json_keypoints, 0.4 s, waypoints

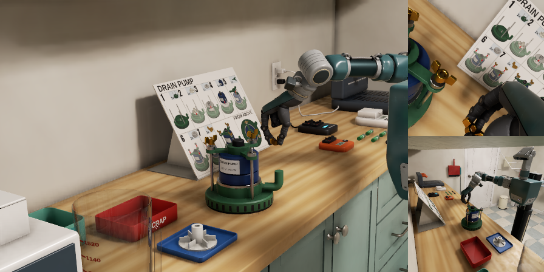R 524 -165 132, 0 0 -100, 100 7 0, 8, tips 15 34 124, 24 57 126, 7 57 125, -10 42 57, -22 41 52. Camera -275 1090 523, 62 -74 -25, -77 -63 -3
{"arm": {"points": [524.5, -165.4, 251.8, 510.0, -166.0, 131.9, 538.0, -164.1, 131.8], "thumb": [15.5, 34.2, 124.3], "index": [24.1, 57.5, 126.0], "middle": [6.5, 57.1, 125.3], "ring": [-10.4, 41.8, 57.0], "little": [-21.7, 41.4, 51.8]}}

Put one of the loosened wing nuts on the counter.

{"arm": {"points": [526.3, -169.3, 161.1, 516.1, -169.1, 41.1, 536.1, -168.9, 41.1], "thumb": [16.2, 42.1, 122.2], "index": [23.1, 52.8, 124.6], "middle": [6.2, 54.2, 124.3], "ring": [-10.6, 42.0, 56.7], "little": [-21.3, 41.4, 51.7]}}
